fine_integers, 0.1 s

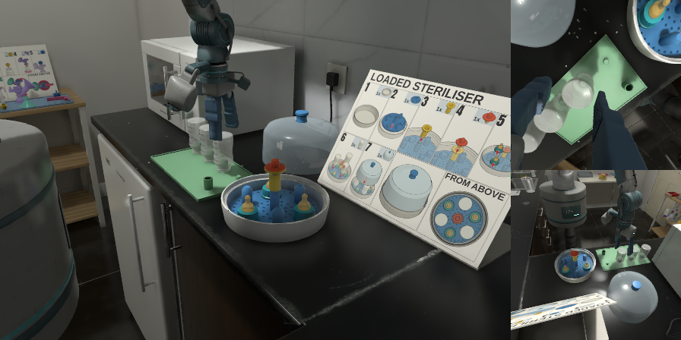R 610 124 115, -1 0 -100, -94 -33 1, 68. Camera -10 -641 458, 64 65 -41, 71 -70 -1
60990,12381,11454,25546,-18171,-64,6821

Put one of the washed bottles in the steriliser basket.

61408,12598,9798,25568,-18187,-46,6822
